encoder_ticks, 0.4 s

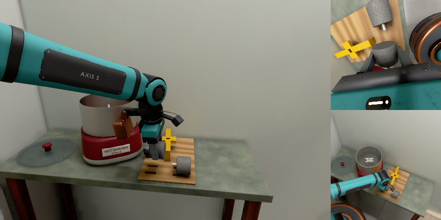R joints 27 -14 125 2 58 -123, 487 -208 94, 19 -6 -98, -98 -9 -19, 59. Camera -68 -393 460, 90 26 -35, 28 -96 1
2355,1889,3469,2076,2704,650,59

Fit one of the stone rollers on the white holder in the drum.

2296,1885,3343,2050,2860,604,50
